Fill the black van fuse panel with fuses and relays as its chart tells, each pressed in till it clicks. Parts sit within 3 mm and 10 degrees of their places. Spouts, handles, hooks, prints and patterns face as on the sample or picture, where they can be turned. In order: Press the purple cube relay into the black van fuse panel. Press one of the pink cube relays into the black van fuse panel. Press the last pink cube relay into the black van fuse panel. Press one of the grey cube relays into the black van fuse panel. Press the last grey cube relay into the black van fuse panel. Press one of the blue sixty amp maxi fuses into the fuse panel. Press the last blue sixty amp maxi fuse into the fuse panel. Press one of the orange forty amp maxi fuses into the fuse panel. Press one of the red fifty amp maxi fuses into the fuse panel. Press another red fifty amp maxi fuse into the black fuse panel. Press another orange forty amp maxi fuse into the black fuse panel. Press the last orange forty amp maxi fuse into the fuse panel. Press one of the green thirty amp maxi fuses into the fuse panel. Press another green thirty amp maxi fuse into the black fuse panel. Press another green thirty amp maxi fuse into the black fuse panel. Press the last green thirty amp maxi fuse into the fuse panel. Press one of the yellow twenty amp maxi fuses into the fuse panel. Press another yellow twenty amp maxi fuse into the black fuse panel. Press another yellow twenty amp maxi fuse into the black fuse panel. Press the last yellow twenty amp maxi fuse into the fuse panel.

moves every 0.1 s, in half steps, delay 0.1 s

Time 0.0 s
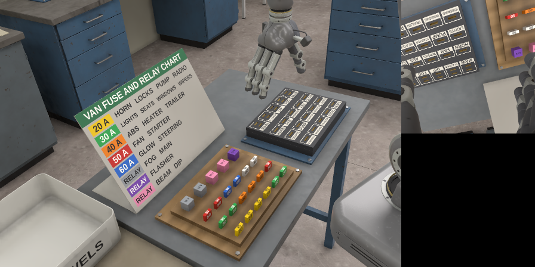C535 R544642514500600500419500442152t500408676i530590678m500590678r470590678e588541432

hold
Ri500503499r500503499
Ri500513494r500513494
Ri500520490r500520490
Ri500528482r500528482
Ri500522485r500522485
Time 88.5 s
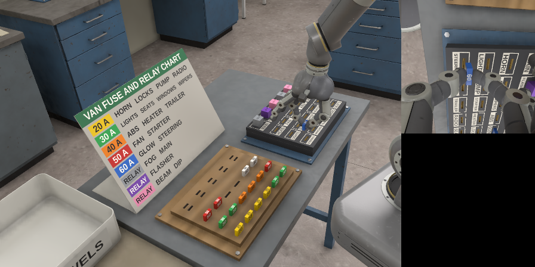C535 R565679505491599505418490557001t500488675i530595676m500512677r470594676e587541435

R501522498
hold
R500502500
hold
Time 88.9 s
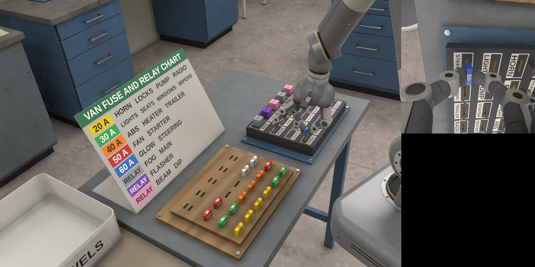C535 R565683506492600506418490557001t500488675i530594676m500512677r470594676e586542436

hold
R500504500
R500510500
R500516500
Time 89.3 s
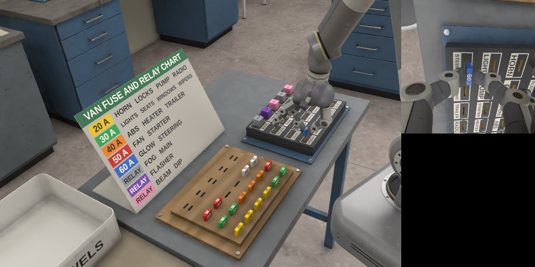C535 R565684506492600506418490557001t500488675i530595676m500512677r470594676e585542437

R502520501
R502522501
R500526500
R498532499
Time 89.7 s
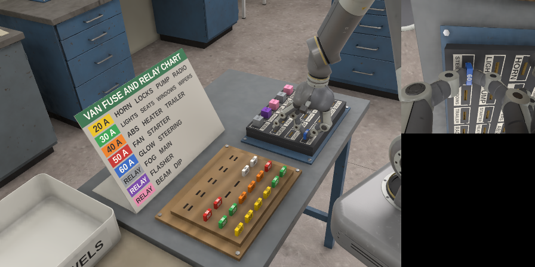C535 R566688506492599506418490557001t500488674i530594676m500512677r470594676e584544440

R498534499m500451465
R498536499
R497532501
R496518501
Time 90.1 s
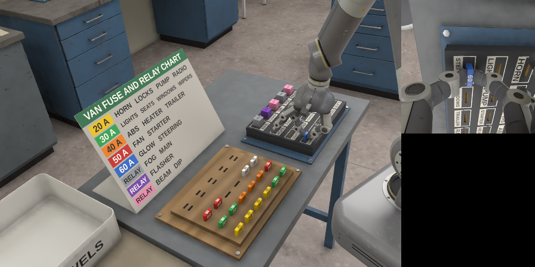C535 R566689506491599507419489557001t500489673i530594676m500513676r470594676e584544441

R496504501
R497498501
R497494501
hold
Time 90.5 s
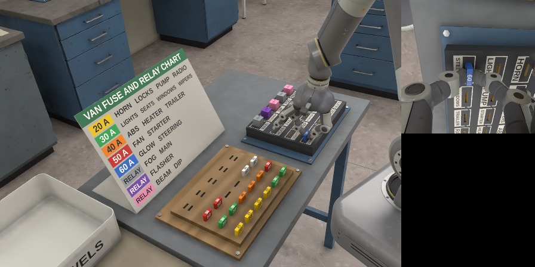C535 R566688506492600506418490557001t500488674i530594676m500513676r470594676e584544440

hold
R500500500
hold
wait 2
Rt500528484m500457473
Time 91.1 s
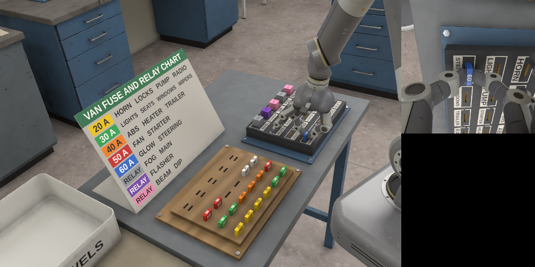C535 R566688506492600506418490557003t500487674i530594676m500513677r470594676e584543440

Rt500512494m500480491
Rt500499500m500500501
Rt500498500m500501500
Rt500497500m500503500
Rt500497500m500503499
Rt500497500i500504498r500504498
Rt500497500
